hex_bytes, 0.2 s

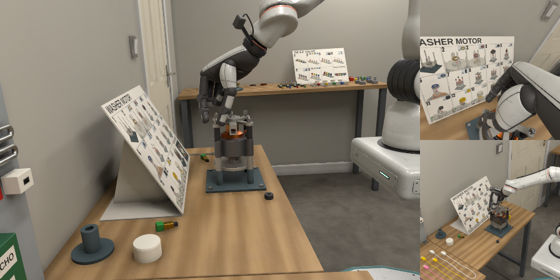R -5 168 841, -24 94 -25, -70 1 71, 14, tips 14 38 178, 22 86 178, 9 62 105, -14 57 94, -30 56 84. Base. Camera 1165, -2 27 96, 100 6 0

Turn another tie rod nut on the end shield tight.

8156DA810800800800F5981180C7FD80280E8018008008008008008008008008007FC7FF801
